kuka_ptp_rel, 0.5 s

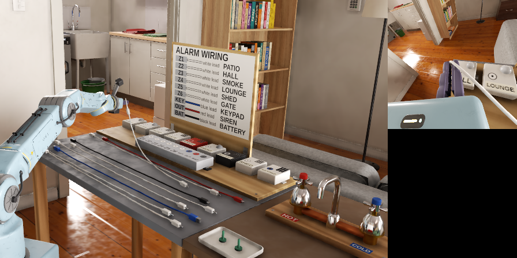R joints -8 68 -6 37 -111 17 -69, 956 48 913, 97 -16 -15, -17 -99 -1, 3. Torso joints 356. Base. Camera -759 -726 1344, 93 25 -28, 27 -96 4

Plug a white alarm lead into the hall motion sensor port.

PTP_REL {A1 1.80, A2 3.57, A3 1.29, A4 -4.01, A5 -17.90, A6 -1.78, A7 16.39}
GRIP(0.0)
